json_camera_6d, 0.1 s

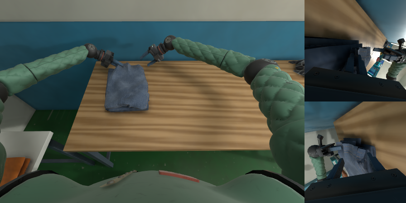R -49 -284 906, -79 41 46, 61 41 68, 70. L -230 -259 926, 79 30 54, 61 -50 -62, 9. Base. Head 0 54. Camera 1495, 0 -57 -82
{"right": {"position": [-0.049, -0.284, 0.906], "rotation": [-0.092, -0.816, 0.571, 0.605, 0.410, 0.682], "gripper": 0.070}, "left": {"position": [-0.230, -0.259, 0.926], "rotation": [-0.088, -0.815, 0.573, 0.611, -0.499, -0.615], "gripper": 0.009}, "base": [0.000, 0.000, 0.000], "head": [-0.001, 0.949]}

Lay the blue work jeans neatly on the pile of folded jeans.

{"right": {"position": [-0.067, -0.280, 0.912], "rotation": [-0.091, -0.813, 0.575, 0.609, 0.411, 0.679], "gripper": 0.070}, "left": {"position": [-0.229, -0.259, 0.926], "rotation": [-0.089, -0.815, 0.572, 0.612, -0.498, -0.614], "gripper": 0.008}, "base": [0.000, 0.000, 0.001], "head": [0.001, 0.948]}
